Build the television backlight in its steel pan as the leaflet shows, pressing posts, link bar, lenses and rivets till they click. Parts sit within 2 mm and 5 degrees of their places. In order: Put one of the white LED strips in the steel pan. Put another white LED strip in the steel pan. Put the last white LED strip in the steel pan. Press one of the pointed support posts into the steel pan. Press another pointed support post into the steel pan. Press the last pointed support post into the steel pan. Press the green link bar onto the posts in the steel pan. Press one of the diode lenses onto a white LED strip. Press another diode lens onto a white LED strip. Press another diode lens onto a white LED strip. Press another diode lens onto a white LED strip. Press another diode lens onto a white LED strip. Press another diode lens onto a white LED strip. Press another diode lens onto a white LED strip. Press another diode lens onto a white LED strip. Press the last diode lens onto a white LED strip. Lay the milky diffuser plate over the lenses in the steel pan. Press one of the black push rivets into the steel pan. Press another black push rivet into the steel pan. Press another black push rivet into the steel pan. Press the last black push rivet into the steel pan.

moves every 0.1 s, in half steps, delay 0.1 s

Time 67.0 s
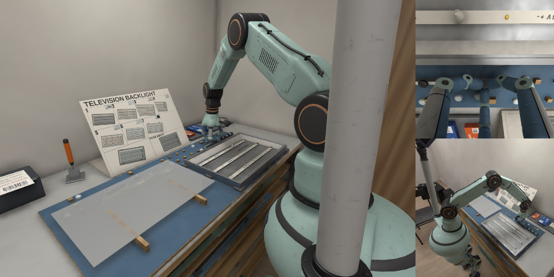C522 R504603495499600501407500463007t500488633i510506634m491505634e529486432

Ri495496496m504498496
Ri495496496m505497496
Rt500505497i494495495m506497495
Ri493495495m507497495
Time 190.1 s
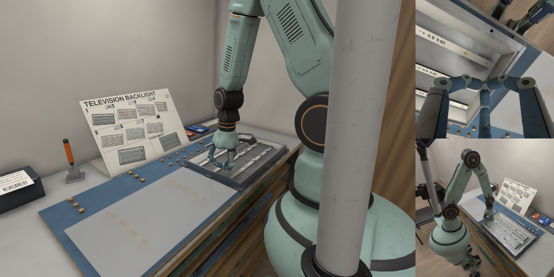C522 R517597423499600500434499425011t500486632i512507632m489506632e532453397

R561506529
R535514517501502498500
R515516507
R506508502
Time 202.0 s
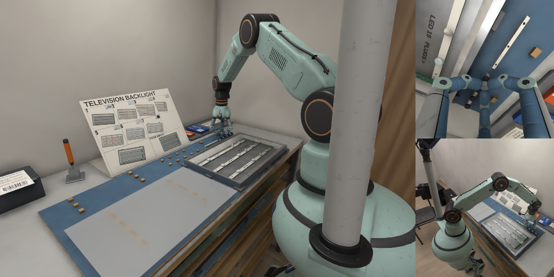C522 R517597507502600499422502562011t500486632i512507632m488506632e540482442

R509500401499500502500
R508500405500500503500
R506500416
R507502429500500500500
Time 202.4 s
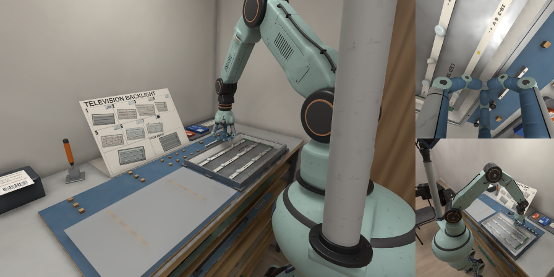C522 R519597485500600501422500562011t500486632i512507632m488506632e540469431

R503510454
R502516478499500502500
hold
R500504500
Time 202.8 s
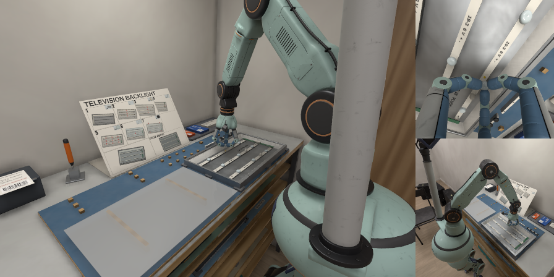C522 R519599474500600501422499562011t500486632i512507632m488506632e540465427

hold
hold
hold
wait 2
R500508500
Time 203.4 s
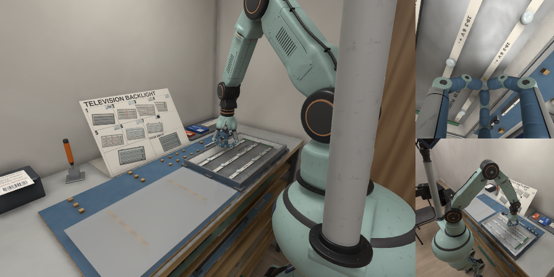C522 R519599474499600501422499562011t500486632i512507632m488506632e540466428

R500516500
R500518500
R499516502
R499514502
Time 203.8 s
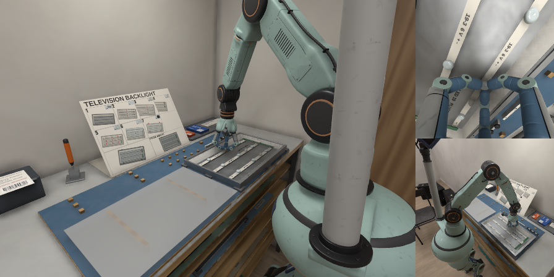C522 R519602474500600501422499562011t500486632i512507632m488506632e539467429

R500512500
R500512500
R500514500
R500516500
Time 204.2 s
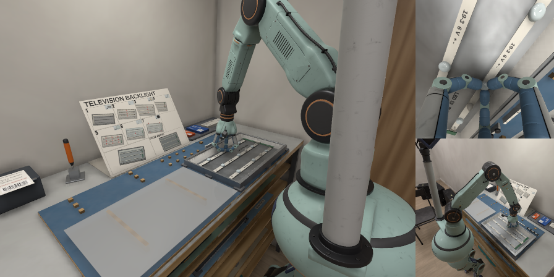C522 R519605474499600501422499562011t500486632i512507631m488506632e538469430

R500518500
hold
hold
R501510498
R501502498
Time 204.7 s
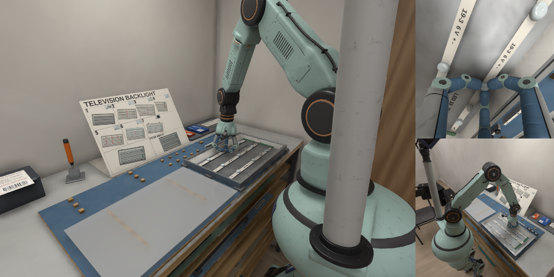C522 R519605474499600501422499562012t500486631i512507631m488506631e538470431

R500496500
R500494500
R500494500
hold
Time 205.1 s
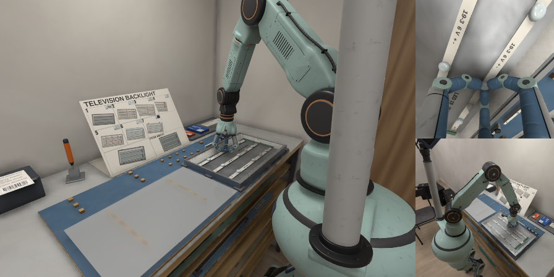C522 R519605474500600501422499562011t500486632i512507632m488507632e538469430

hold
R500498500t500503498i496498497m504498497
R500500500t500500499i499500500m501500500
Rt500498500i502501500m498501500
R500498500t500495500i504502500m496502500
R500488500i504502500m496502500
R501476498m497502500
R501468498
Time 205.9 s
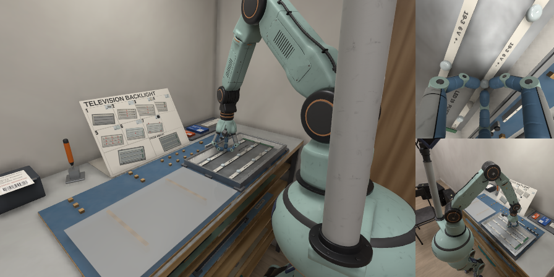C522 R519603474499600501422499562019t500482632i515508632m485508632e539468430

R500466500i501501500m499501500
R500468500
R500474500
R500486500
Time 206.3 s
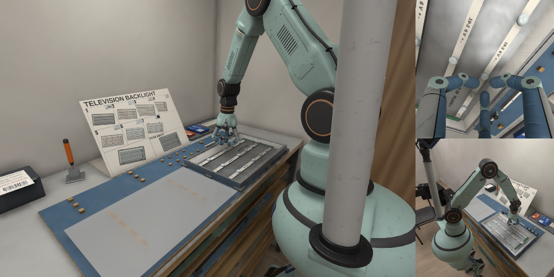C522 R519595474499600501422499562022t500481632i517509632m484509632e541463425

hold
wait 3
Rt500497503i502501503m497501503
Rt500484511i513508511m486508511
Rt500464517i533519517m466519517
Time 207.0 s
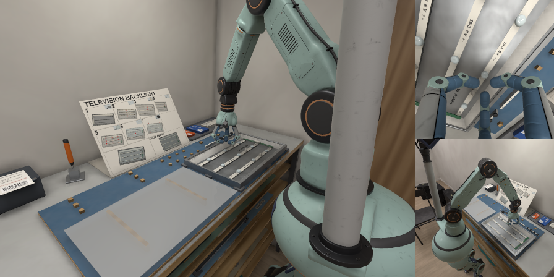C522 R519594474499600501422499562023t500481632i517510633m483510633e541463425

Rt500446512i547527512m453527512
Rt500454503i542524503m459524503
Rt500471497
hold
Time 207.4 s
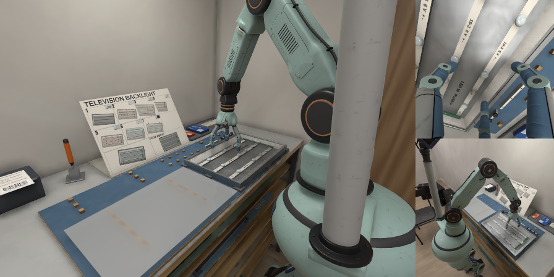C522 R519594474499600501422499562125t500429649i561535650m439535650e541463425

hold
hold
R500490500t500513501i490494500m510494500
R500480500t500514500
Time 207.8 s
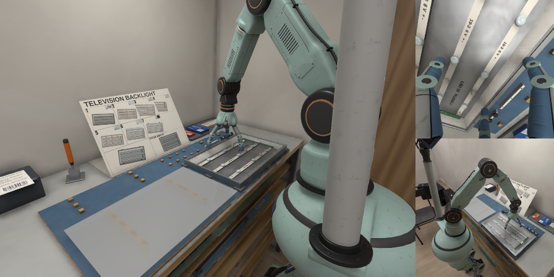C522 R519594474499600501422499562142t500418646i571541647m430540647e541463425

R500478500t500512500i490495500m509495500
R500484500t500506499i491495499m509495499
R500490500t500505500i491495500m509495500
Rt500505500i491495500m509495500
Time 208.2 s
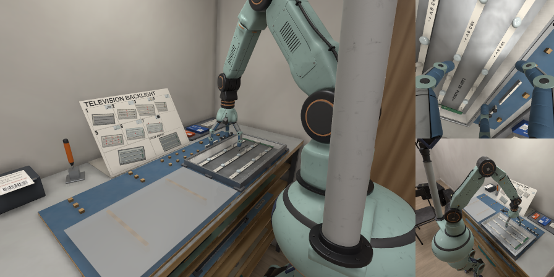C522 R519590474499600501422499562116t500433647i557533647m443533647e542461423

Rt500506500i490494500m510494500
Rt500507500i490494500m510494500
Rt500508500i490494500m510494500
Rt500508500i490494500m510494500
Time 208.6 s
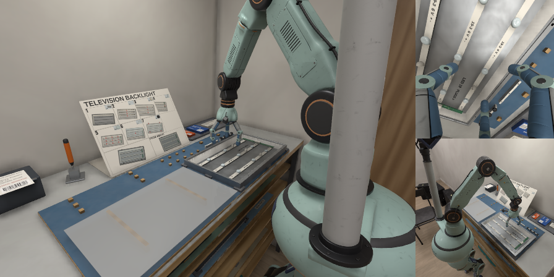C522 R519590474499600501422499562096t500440647i547527647m454527647e542461423

Rt500508500i490494500m510494500
Rt500508500i489494500m511494500
Rt500508500i489494500m511494500 B495501500
Rt500511500i489494500m511494500 B486502500
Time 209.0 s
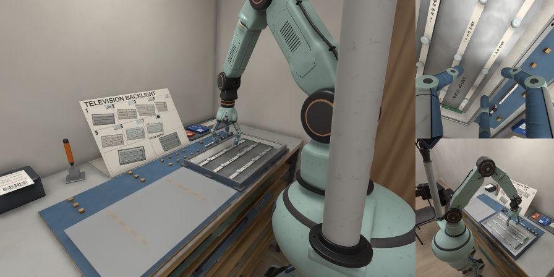C522 R519590474499600501422499562071t500450647i535520647m465520647e542461423

Rt500512500i489494500m511494500 B475502501
Rt500512500i489494500m511494500 B465503501
R504498498t500513500i489494500m511494500 B457504501
Rt500513500i495497500m505497500 B449505501
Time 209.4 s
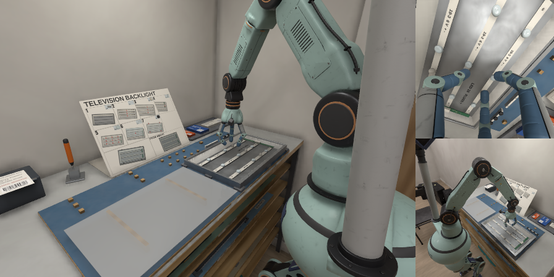C522 R526590467500600501422499562043t500463647i522513647m478513647e549461416

Rt500513499i496497499m504497499 B444506501
Rt500507500m502498499 B440506501
Rt500508496i486492493m514492493 B435507502
Rt500504500i499499500m501500500 B433507502
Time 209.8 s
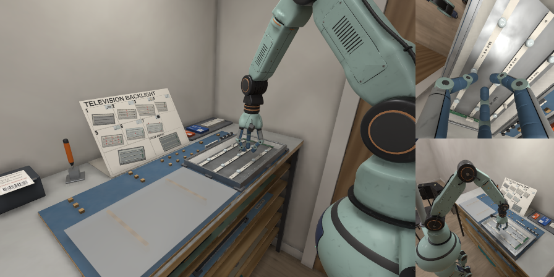C522 R546590448500600501421499562022t500479646i516509646m485509646e571461394

Rt500509496i489494494m511494494 B433507502
Rt500519491i480489486m520489486 B435506501
Rt500501500i499500500m501500500 B438506501
Rt500494504i509506505m491506505 B442506501
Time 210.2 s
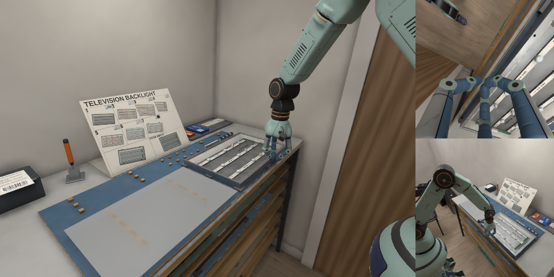C522 R564590429499600501421499561000t500489642i506502641m494502641e587461378

Ri510507505m490507505 B449505501
Ri507504503m493504503 B455504501
Ri503502501m497502501 B464503501
Rt500499501 B473503501
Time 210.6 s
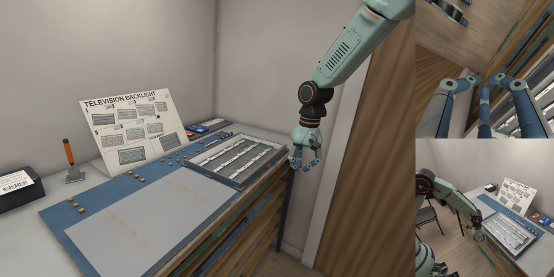C522 R581590413499600501421499561017t500483646i514508646m486508646e604461362

B483502501
hold
hold
hold
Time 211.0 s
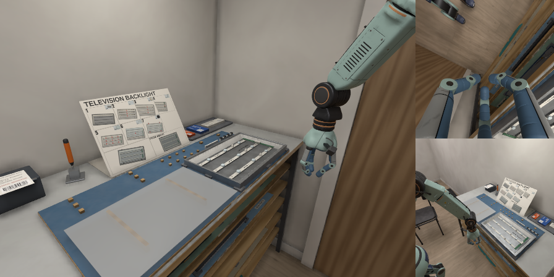C522 R587590407499600501421499561019t500482647i515508646m485508646e610461356

hold
hold
hold
hold
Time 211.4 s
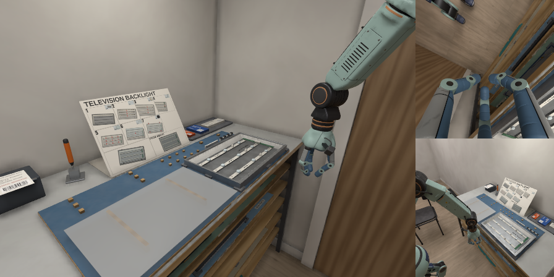C522 R586590407499600501421499561019t500482647i515508646m485508646e610461356

hold
R482502497505504504500
R462506491509508507500
R435510483513514513500
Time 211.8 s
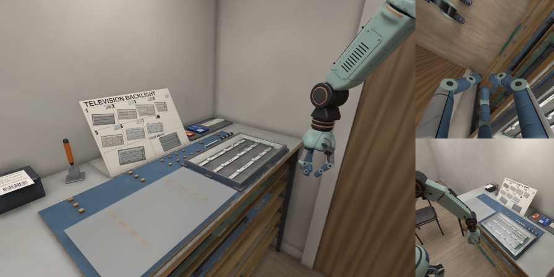C522 R583590407498600503422496563019t500482647i515508646m485508646e608461355

R412512477518520519500
R401512474520522523500
R400512468520524526500
R403510465518526529500
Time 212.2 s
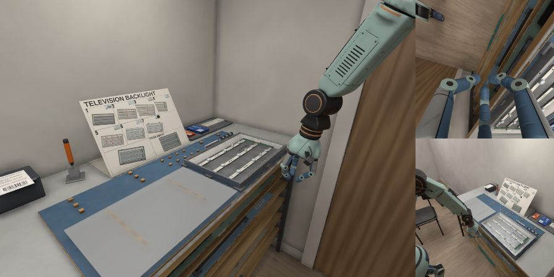C522 R567593403487598515432480570019t500482647i515508646m485508646e603461352

R401508461517526531500
R404506461516524532500
R403506455513526535500
R401504448510526536500
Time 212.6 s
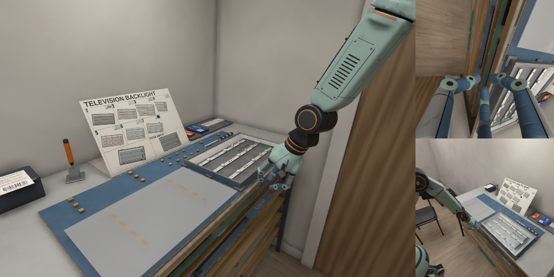C522 R543595394468589533457455578019t500483647i515508646m485509646e592463345

R406504445509524537500
R411504441508524542500
R417504441507522543500
R422506434504520544500
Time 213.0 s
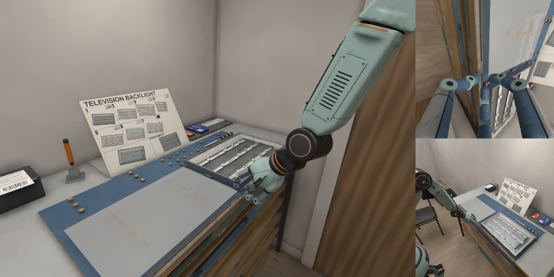C522 R525595384454577544483443581019t500483647i515509646m485509646e584467340

R427508431503518545500
R435508427501516544500
R440510421500514546500
R447510416499512547500
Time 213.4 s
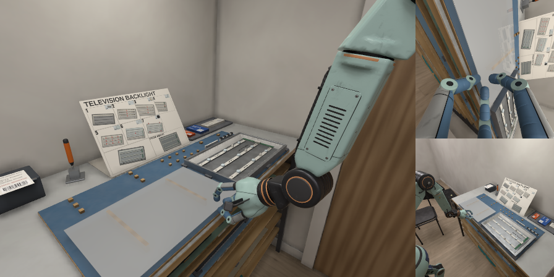C522 R508596369439558553514441580019t500483647i515509646m485509646e571476331

R456512416499510544500
R470510431500506536500
R484508455500502523500
R494504478499500512500
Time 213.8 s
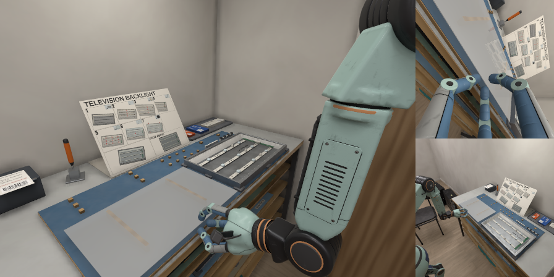C522 R498597352428537558538451578019t500483647i515509646m485509646e559489319

hold
hold
hold
hold
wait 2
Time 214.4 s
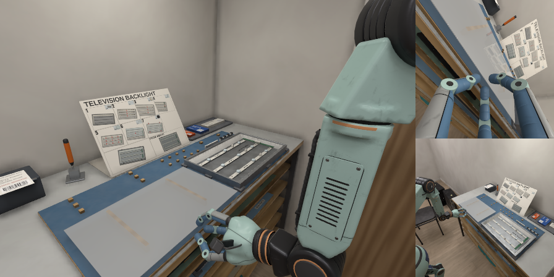C522 R498598349426534558540453579019t500483647i515509646m485509646e558491317

R495510504
R491518508
R487520510
R486514512
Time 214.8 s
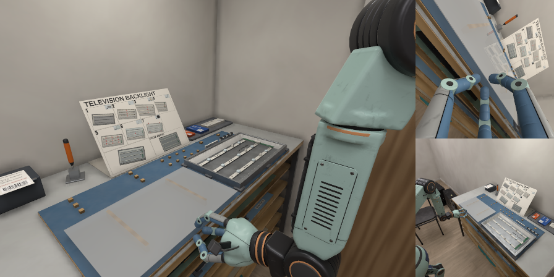C522 R496600350426534558540453579019t500483647i515509646m485509646e557493317

R486508512
R485502513
R486500512500498500500
R486500512
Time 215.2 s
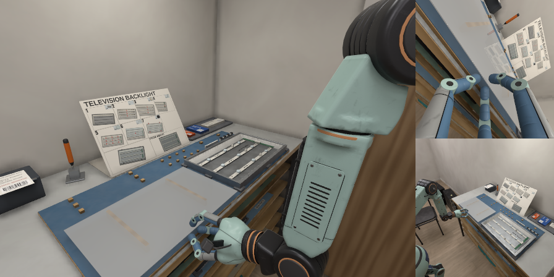C522 R493602353426534558540453579019t500483647i515509646m485509646e556495319

R486500512
R487500510
hold
R496500502
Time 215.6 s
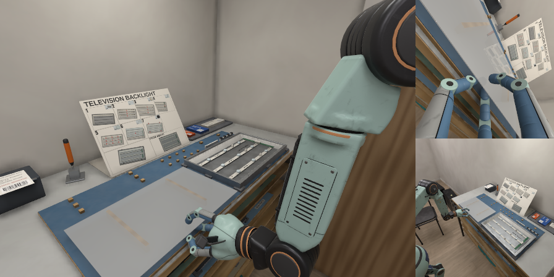C522 R491602355425534557540453579018t500483647i515509646m486509646e556496321

Rm499500501
hold
Rt500506500i496498501m503498501
Ri496498500m504497500
Rt500506500i496498500m505497500
Rt500506500i495497500m505496500
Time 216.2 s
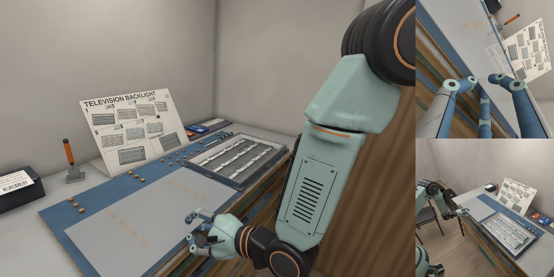C522 R490602355426534558540453579011t500487647i512507647m488508647e556496321

Rt500506500i495497500m505497500
Rt500506500i499500500m505497500
Rt500504499i498498499m504498499
Rt500515490i480488486m518490487
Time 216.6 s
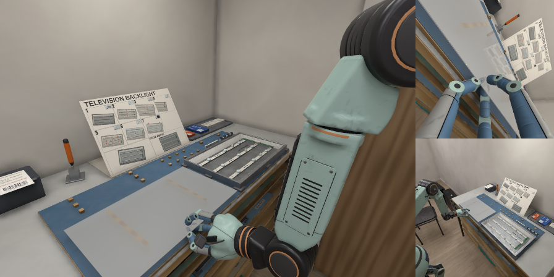C522 R490602355425534557540453579004t500491648i510507648m492505647e556496321

Rt500528480i466479470m531482470
Rt500535470i458475453m538477454
Ri460475455m537478456
Rt500533472m537478457
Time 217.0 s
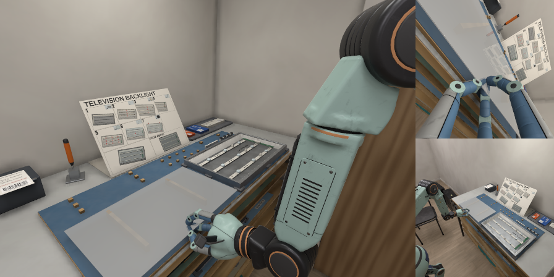C522 R490602355425533558540453579000t500495646i508506646m496503645e556496321

hold
hold
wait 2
R500500500498500499500
R500498500502500501500
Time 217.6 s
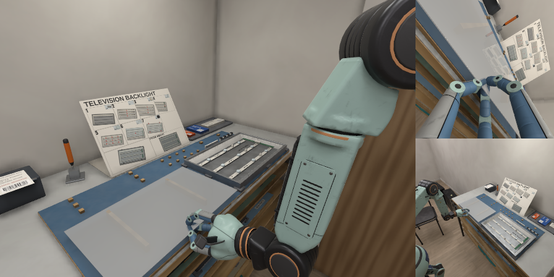C522 R490601355425532558540453578000t500495645i508506646m496503645e556497321

R500498500502500504500
R500496500502500507500
R500494500504500508500
R500494500507500508500i461476456
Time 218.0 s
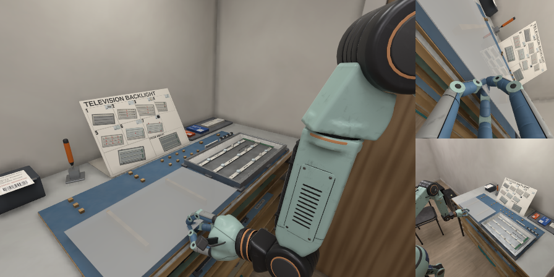C522 R490601355424527559542452577000t500495645i507506646m496503645e555499321

R500494500508500509500
R500492500507500511500
R500490500509500512500
R501488498510500513500t500532473
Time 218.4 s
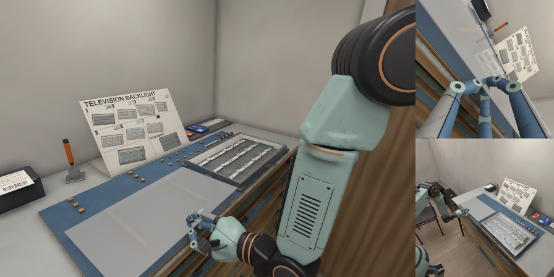C522 R490599355422520560545451575000t500495645i507506646m496503645e554502320

R501488498511500516500
R500486500512500517500
R500484500514500518500
R500484500515500519500
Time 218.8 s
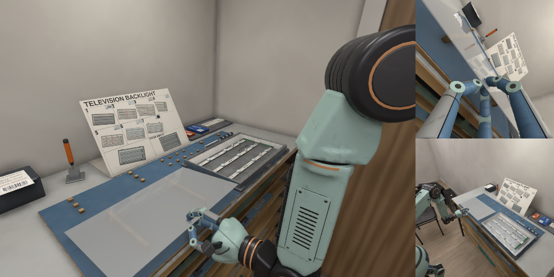C522 R490596355421504561551450570000t500495645i507506646m495503645e552508320

R503484502514500518500
R520486523513500515500i461476456
R540490546510500513500
R555494563507500508500
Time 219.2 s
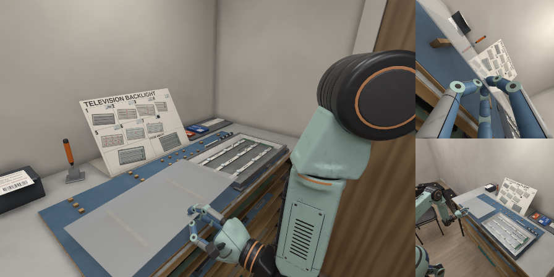C522 R492592357421490561557450566000t500496645i507506646m495503645e552512322

R562498573
R564500575
R564498575
R564498575
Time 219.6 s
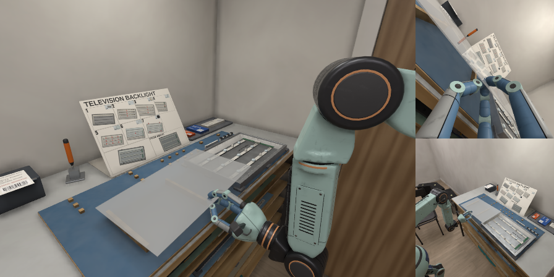C522 R506592374421487560558450565000t500495645i508506646m495503645e558513341

R565500576
R565500576500502503500
R565500576
R565500576
